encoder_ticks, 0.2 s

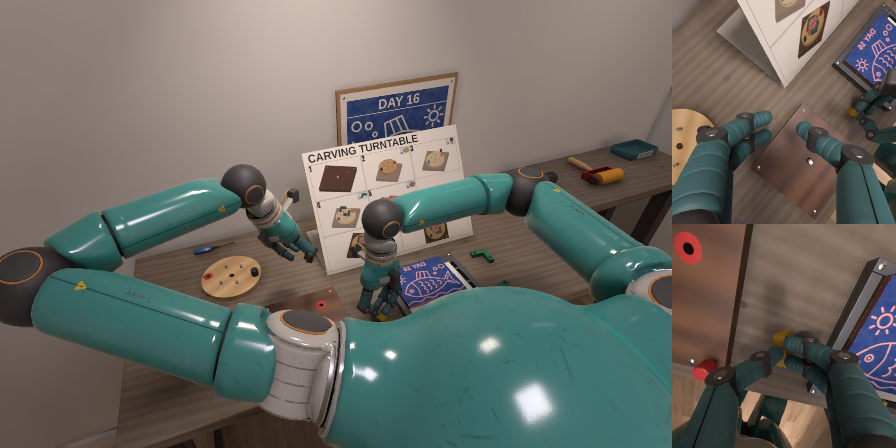R joints 115 24 -73 108 -90 92 -17, 341 91 851, 0 0 -100, 59 -81 0, 0, tips 0 -9 142, 12 7 143, -12 7 143. L joints 88 108 -48 134 -73 64 -73, 422 248 950, 29 -30 -91, -61 -79 7, 26, tips 0 22 145, 12 -21 146, -12 -21 146. Torso joints 377. Base. Camera -184 195 1471, 80 -3 -59, -7 -100 -4
3358,2319,1223,3280,1020,3098,1853,0,0,-9,142,12,7,143,-12,7,143,3053,3277,1505,3577,1217,2771,1216,26,0,22,145,12,-21,146,-12,-21,146,377,0,0,2048

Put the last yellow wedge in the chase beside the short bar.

3368,2332,1238,3291,1034,3105,1854,0,0,10,132,12,-6,137,-12,-6,137,3054,3277,1506,3577,1217,2771,1217,26,0,22,145,12,-21,146,-12,-21,146,377,0,0,2048
